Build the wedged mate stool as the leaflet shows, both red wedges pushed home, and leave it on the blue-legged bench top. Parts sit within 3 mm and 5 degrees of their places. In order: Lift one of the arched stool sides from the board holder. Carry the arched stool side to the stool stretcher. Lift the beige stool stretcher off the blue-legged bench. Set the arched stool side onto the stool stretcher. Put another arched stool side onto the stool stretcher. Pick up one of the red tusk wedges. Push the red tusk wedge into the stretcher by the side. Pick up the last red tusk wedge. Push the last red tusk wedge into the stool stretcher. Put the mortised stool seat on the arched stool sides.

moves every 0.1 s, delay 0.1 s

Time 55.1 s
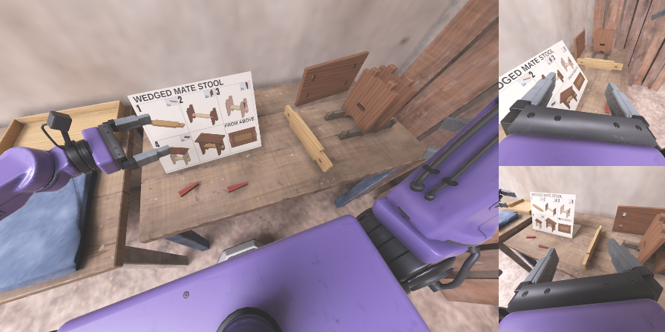C559 R601569312435533568569490572094e568504284 L444578323576522561558522421094e369557213 E481559

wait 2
R499501502499499501500
R498503505498499502500
R497506509496498503500
R495510512494497504500e503502505
R493513516492495505500e504503506
R490515519490494505500e505504507
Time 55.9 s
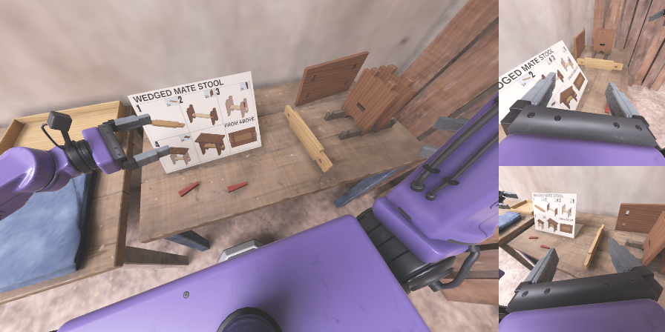C559 R599571315431534564567496574094e569505286 L444578323576522561558522421094e369557213 E481559

R488518523488493506500e505505509
R484521526487492506500e505505510
R480525528485491506500e506507512
R476528530484490505500e506507513
R472530532483490504500e506508514
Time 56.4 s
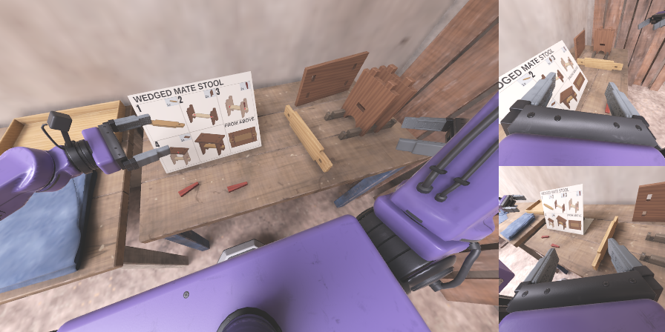C559 R592580326421538548557517580094e571507291 L444578323576522561558522421094e369557213 E481559

R466532533484489504500e507509514
R461533534484488502500e507510514
R455534534484487501500e507511515
R450533534485486499500e506511515
R444532534487486498500e506512515
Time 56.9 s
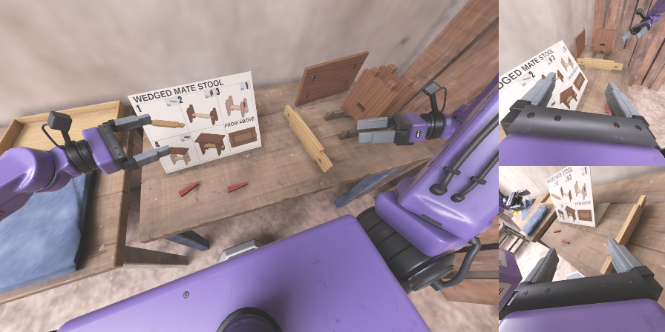C559 R576595341412543522540540582094e575512297 L444578323576522561558522421094e369557213 E481559

R438529534491487497500e506512514
R432524535494487496500e506512513
R428518535497488495500e506512513
R424510536501489495500e507512512
R420500536505491496500e507512511
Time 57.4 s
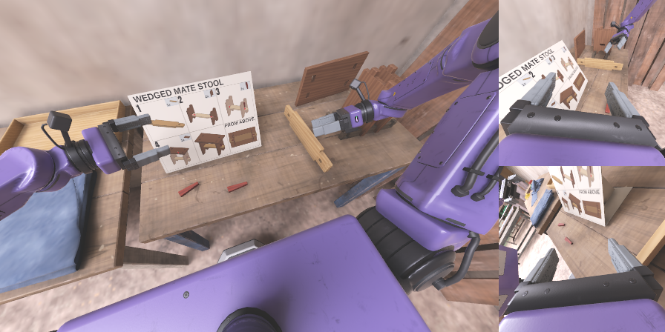C559 R551605354412548499526549583094e578517303 L444578323576522561558522421094e369557213 E481559

R417489537509493498500e507512510
R416479538512496500500e508513510
R416469539514501503500e510514510
R418463539516507507500e513517510
R426462538517513510500e517521510
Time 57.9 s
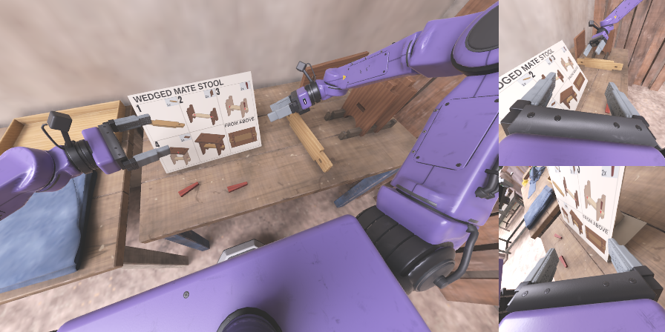C559 R515601370414550496518538591094e581523308 L444578323576522561558522421094e369557213 E481559

R440468535516517511500e521525510
R458476532514521511500e523528509
R474484528510522509500e525530508
R488492523507523505500e525531506
R498497520505523502500e525531504
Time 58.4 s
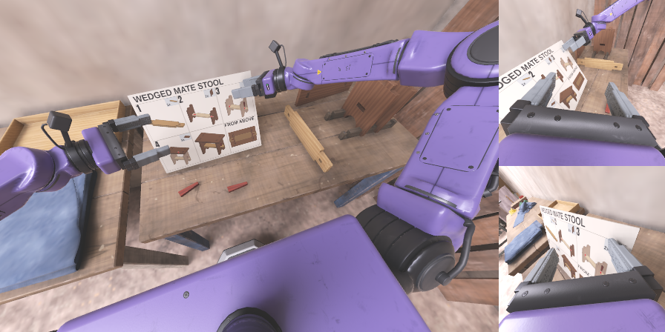C559 R489588387411534530539521590094e590535313 L444578323576522561558522421094e369557213 E481559

R508502517503523499500
R515505514501521496500
R521507511499520494500e521527498
R525507507498518492500e520525496
R527507504497517491500e520525495
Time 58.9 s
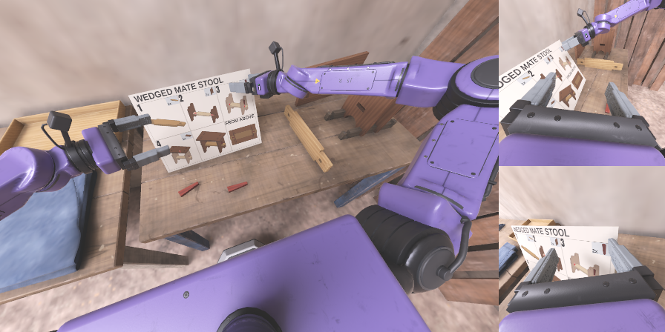C559 R493589393425535556564517575094e598545313 L444578323576522561557522421094e369557213 E481559

R529507501496515491500e517521494
R530507499495513491500e515518493
R530508496494511491500e514516492
R529507495494510491500e513514492
R527507493494508491500e511512493
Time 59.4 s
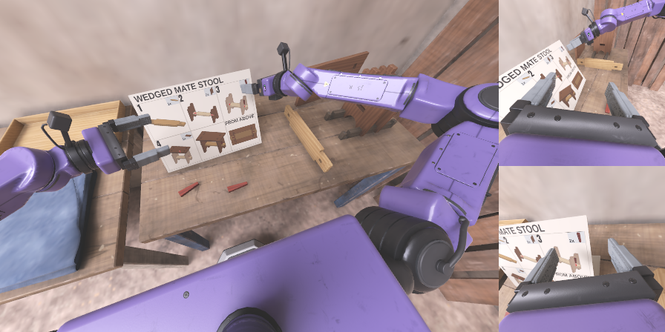C559 R506592393444548568581511558094e606554310 L444578323576522561558522421094e369557213 E481559

R524505493495507492500e509511494
R521505493495506493500e508508494
R517504494496505494500e507508495
R514503495496504496500
R510502496497502497500
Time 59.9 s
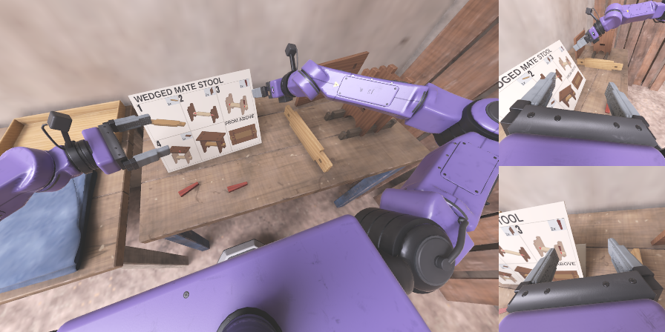C559 R516594390458559569587505549094e610559307 L444578323576522561558522421094e369557213 E481559

R507501497
R503501498499501499500
hold
R500500500
hold
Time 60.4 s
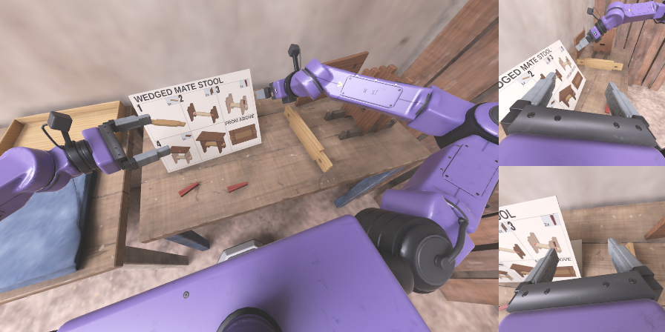C559 R519595389461562568588504546094e611560306 L444578323576522561558522421094e369557213 E481559

hold
L500499500
L498495504501498499500
L493488511503494497500
L487478521505489495500
L478469529506483493500
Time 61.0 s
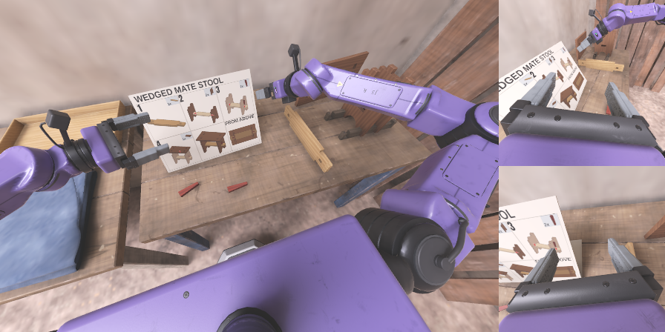C559 R519595389461562568589504546094e611560306 L443576325574519565561522424094e369557213 E481559

L469462536507477492500e501494503
L459460539507472491500e501493503
L450461540504468491500
L441466536500465492500
L437474530495463493500e501495505
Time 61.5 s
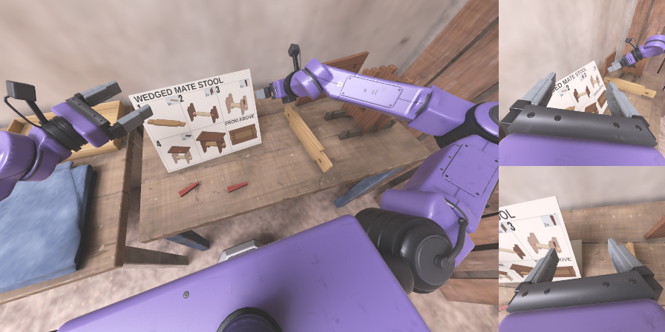C559 R519595389461562568589504546094e611560306 L427560341546505588587518453094e369554215 E481559

L437485521490464494500e501496505
L442498512483466494500e501496507
L450509501478471494500e501495506
L462517492474476495500e501494506
L475522484472482495500e501495506
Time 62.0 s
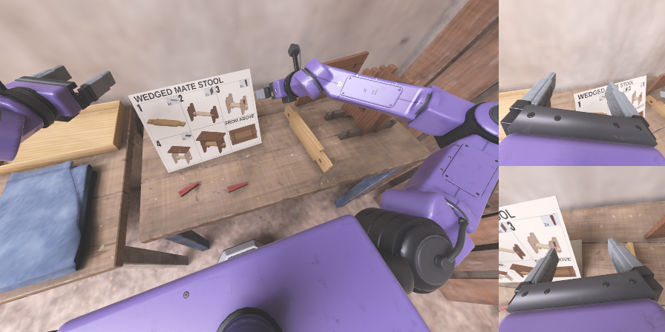C559 R519595389461562568589504546094e611560306 L402557348500523597600505499094e370552218 E481559

L486523480472488495500e502494506
L496521478474493494500e501496505
L502518479478496495500
L504514482483498496500
L504509487489499498500
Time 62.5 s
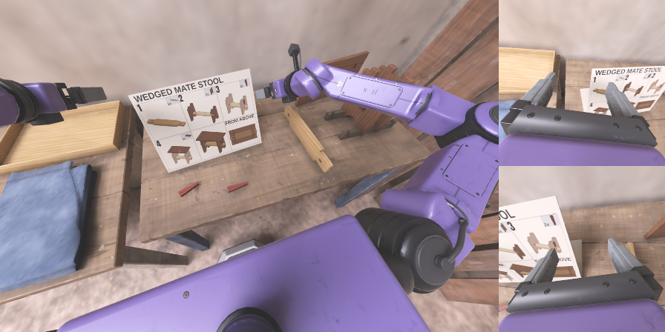C559 R519595389461562568589504546094e611560306 L397566340490558581599500512094e371550220 E481559

L502504493494500499500
hold
hold
L500500500
hold
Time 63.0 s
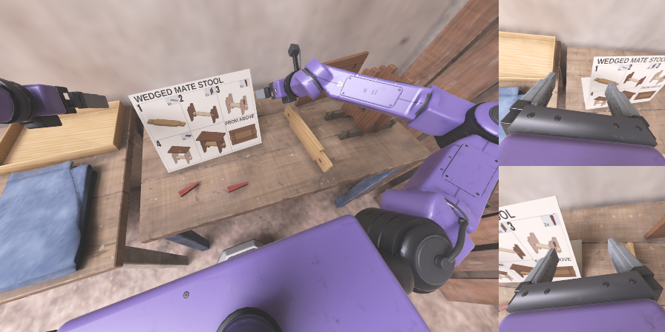C559 R519595389461562568589504546094e611560306 L398567337491564577599499513094e371549220 E481559

hold
B493500500
B480500500
B464500500
R501496495501500500500 B451500500
B442500500
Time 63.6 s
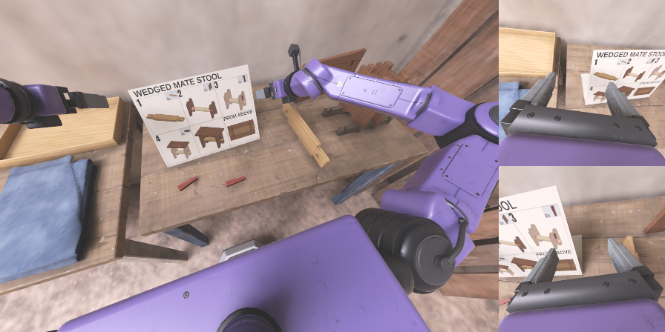C559 R519595389461562568589504546094e610560307 L398568337491564576599499513094e370549221 E481559

B440500500
B445500500
B456500500
B470500500
hold
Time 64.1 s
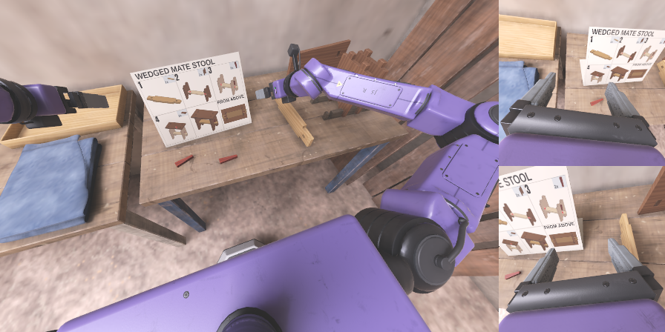C559 R519594390461562569589504546094e610560308 L398567338490563577599500513094e370549221 E481559

B497500496
B500500488
B499500479
R503499498 B498500471
L503498498500500500500 B497500463
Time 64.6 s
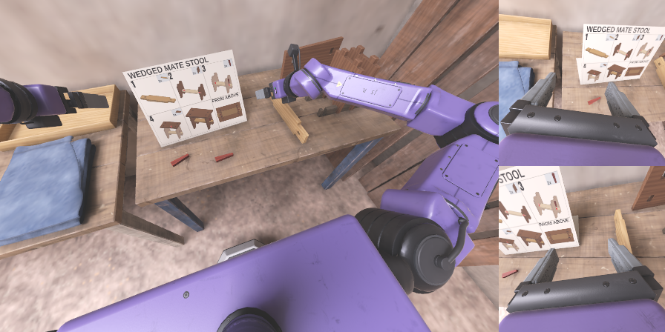C559 R519595389462562568589504546094e610560307 L398567337491564576599499513094e371549218 E481559

B496500456
L501500502 B496500449
B496500442
R501499499 B495500435
R502499499 B494500430
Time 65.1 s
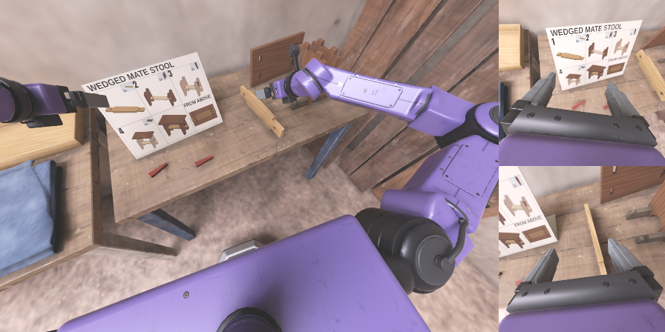C559 R519595389462562568589504546094e611560306 L399567338491564576599499513094e371549220 E481559

L501500500 B493500425
B493501420
B493501416
B493501414
R501500500 L501499500 B493501412
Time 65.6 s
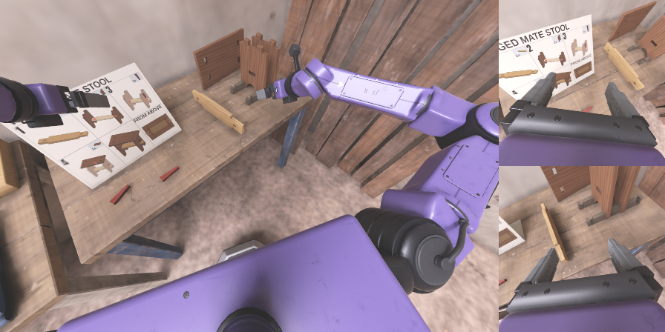C559 R519595389461562568589504546094e609560309 L399567338491564576599499513094e371549216 E481559

B493501410
B493501409
B492501410
L500500500 B492501411
B493501413
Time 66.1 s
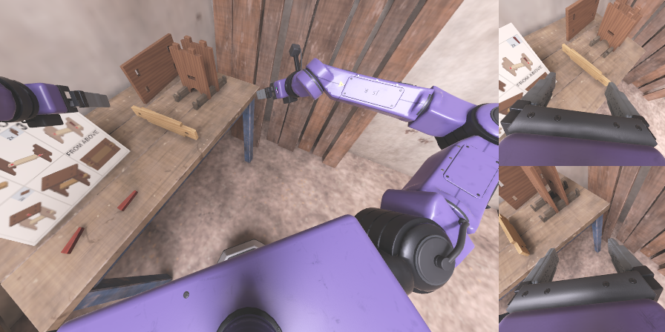C559 R520595389461562568589504546094e611560306 L399567338491564576599499513094e371548220 E481559

B493501415
B493501418
B494501422
B495501427
R499500500 L499500499 B495501432
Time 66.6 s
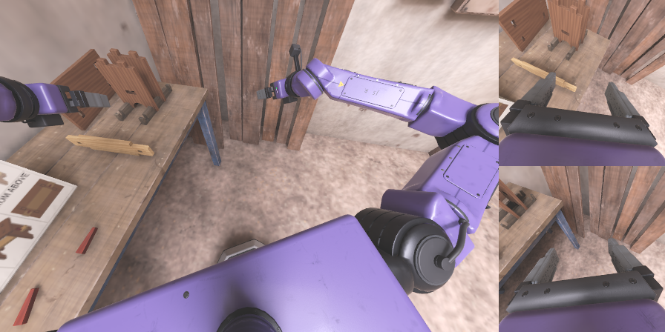C559 R520595389461562568589504546094e611560306 L399567338491564576599499513094e371548221 E481559

B495501438
B495501444
B496501451
R499500500 B496500458
L499500499 B497500466
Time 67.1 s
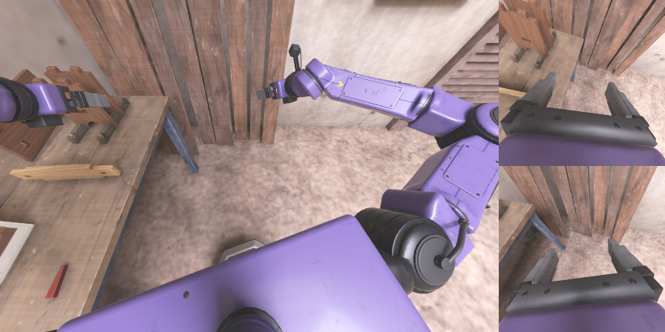C559 R519595389461562568589504546094e611560306 L398567338491564576599499513094e371548220 E481559

R498500500 B498500474
B499500482
R498499500 L498500499 B500500491
B503500500
B510500509
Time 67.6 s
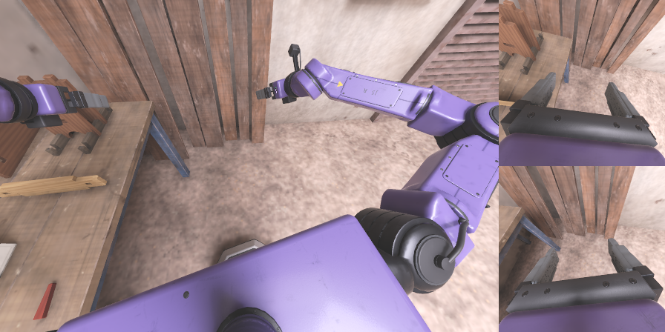C559 R519595389461562568589504546094e611560307 L398567337491564576599499513094e370549220 E481559

B520501519
B531501528
R497503503 B541502536
L498502502 B550502543
B557503552
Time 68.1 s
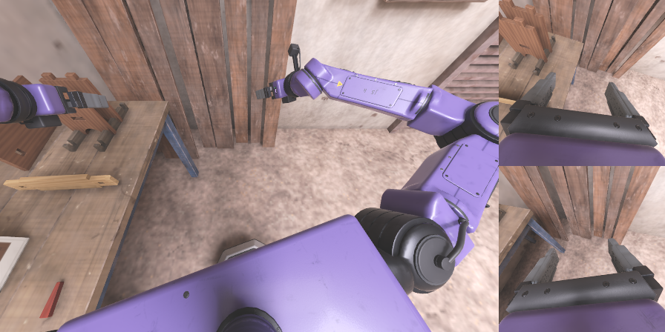C559 R519595389461562569589504546094e613560302 L398567337491564576599499513094e371549220 E481559

R498500500 B563503557
L498501500 B568504563
B572504566
R499500501500499500500 B574505569
B574505569
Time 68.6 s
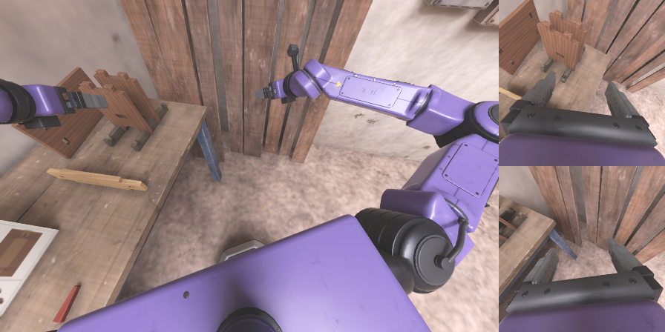C559 R518595389461562568588504546094e610560306 L398567337491564576599499513094e370549219 E481559

B572505568
R499499499 B569504563
B565504559
B559503554
B551503548
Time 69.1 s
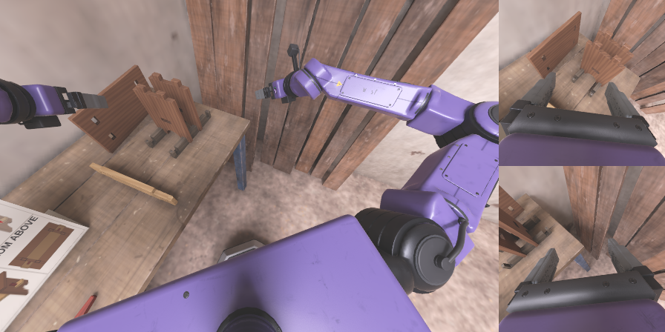C559 R518595389461562568588504547094e613560301 L398567337491564576599499513094e372549219 E481559

R501499498 B542502539
L501498498 B533502530
B523501519
R502498498 L502498499 B512501509
R503498499500501500500 L503499499
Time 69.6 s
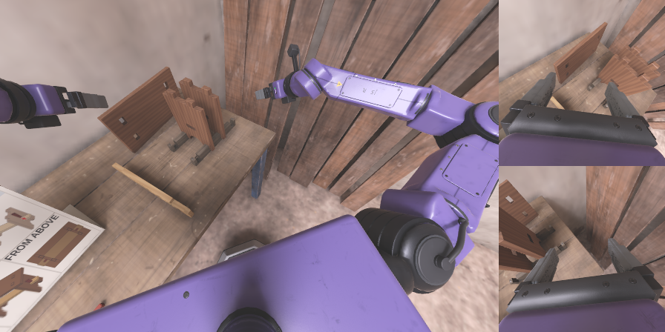C559 R519595389461562568588504547094e612560305 L398568337491564576599499513094e371549219 E481559

R503498498
hold
hold
hold
hold
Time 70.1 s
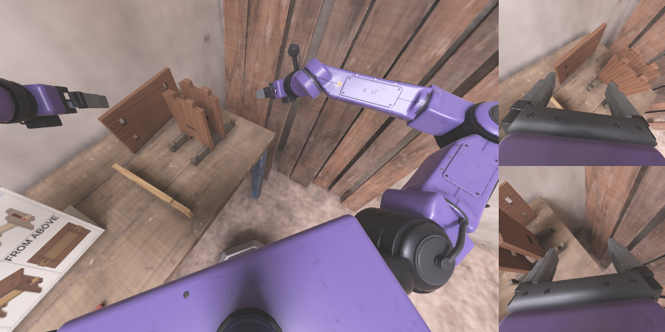C559 R519595389462562568589504546094e611560306 L398567337491564576599499513094e371549220 E481559

hold
hold
hold
hold
L514504505500495500496
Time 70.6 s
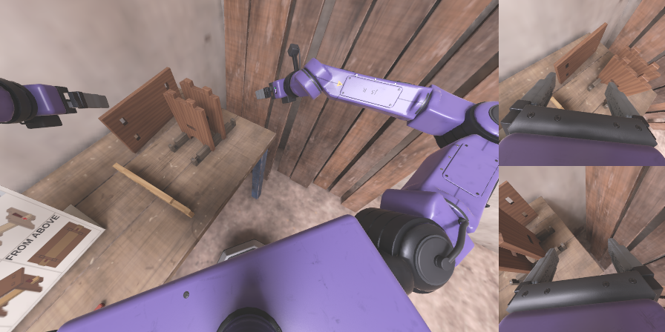C559 R519595389462562568589504546094e611560306 L398567337491564576599499513094e371549220 E481559

L529507509501490501491
L546512514501484501500
L554514517501481501495
L557515518501480501500
L558515518502479501495
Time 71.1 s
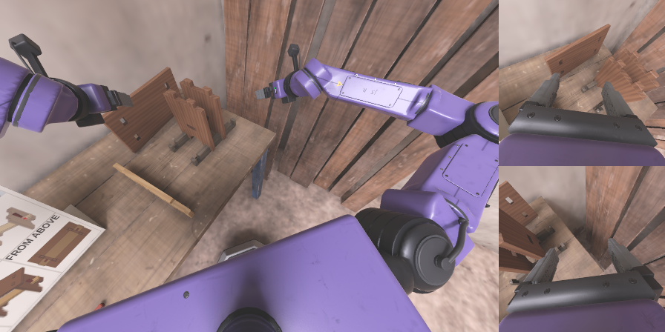C559 R519595389462562568589504546094e611560306 L416572343473563573594500534080e379535237 E481559

L558515517502479501500
L558515517502479501494
L559515517501480501500
L559515517501480501495
L559515517501480501500
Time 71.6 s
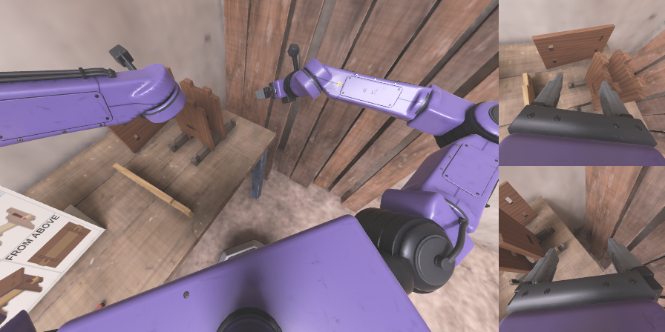C559 R519595389462562568589504546094e611560306 L438578350453561563580500560064e400525259 E481559

L558515517502480501495
L556518517501480501500
L550520518502481501500
L529523519501486501500
L507522518501492501500
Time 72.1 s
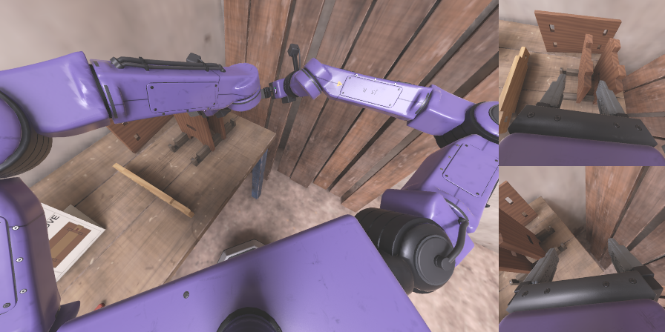C559 R519595389462562568589504546094e610560306 L462586358434559546558500582059e435528278 E481559

L493516512
L492508506
hold
hold
L501499500500500500500
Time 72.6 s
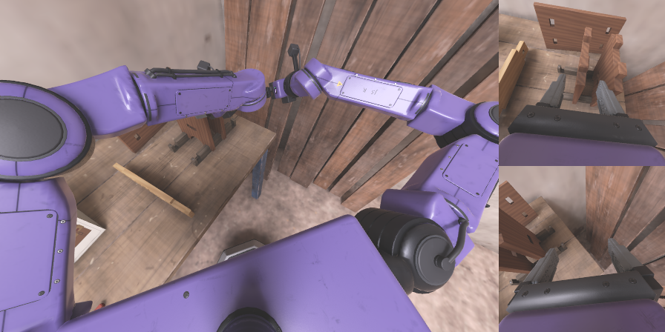C559 R519595389462562568589504546094e611560307 L462591362432559544554500584059e441534282 E481559

hold
L499500500
hold
hold
L493505504
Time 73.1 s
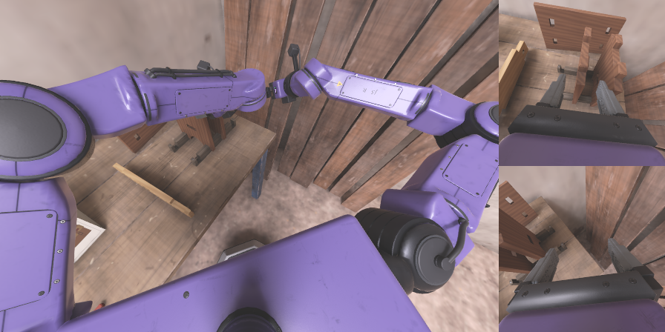C559 R519595389462562568589504546094e611560306 L462591362432559544554500584059e441534282 E481559

L486511508
L481515511
L480516512
L482515511
L483514510
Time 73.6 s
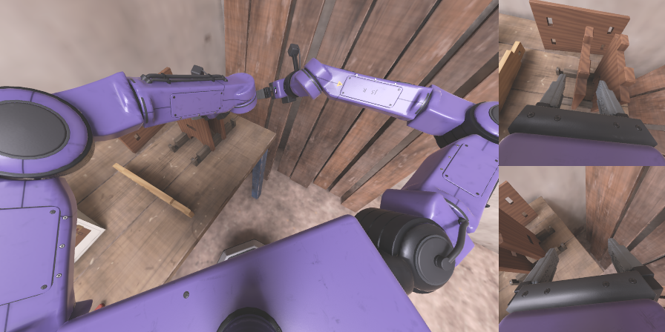C559 R519595389462562568589504546094e611560306 L455597366432559544554500584059e438538284 E481559

L484513510
L483513510
L484513510
L486513509
L491508506
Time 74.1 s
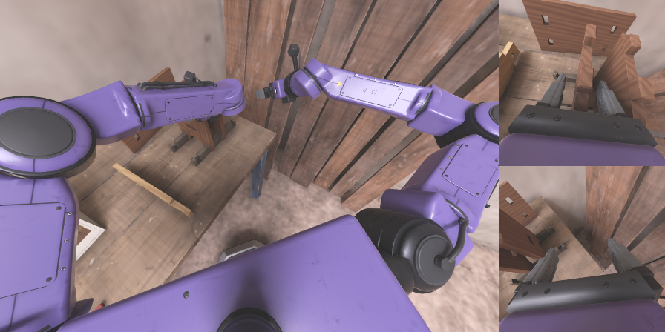C559 R519595389462562568589504546094e611560306 L448602370432559544554500584059e435542286 E481559

hold
hold
L500500500500500500460
L500500500500500500460
L500500500500500500460
